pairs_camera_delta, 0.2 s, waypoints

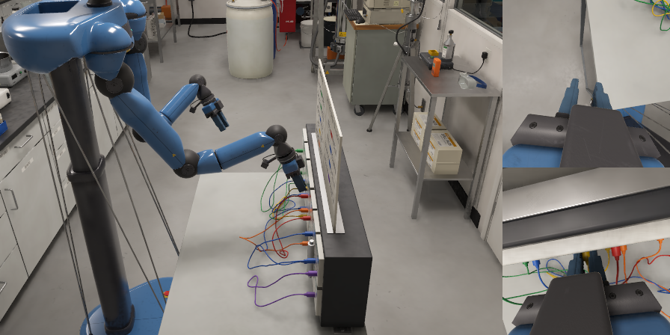R 182 69 1749, 43 80 42, -5 49 -87, 14. L -122 -183 2162, 50 82 27, -33 47 -82, 28. Base. Camera 1094, -3 -87 -49

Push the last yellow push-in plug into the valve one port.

R: position x=-7 y=-5 z=-2 rotation rx=-0.1 ry=-0.1 rz=-0.7 grip=+54 | L: rotation rx=-0.1 ry=+0.0 rz=+0.4 | base forward=+0 left=+0 turn_left=+0.0
